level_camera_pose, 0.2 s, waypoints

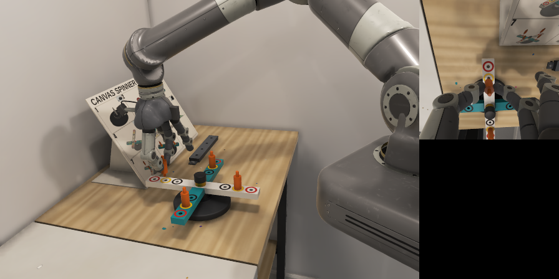R -146 387 801, 2 100 4, 39 -5 92, 13, tips 0 -19 175, 30 99 175, 0 17 178, -30 99 175. Base. Camera 508, -2 39 92, 100 6 0
R463597450502600504539495592013t500500500i500500500m500500500r500500500 B500500500

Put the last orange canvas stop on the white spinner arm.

R464599450502600504538496592000t500514495m500479491
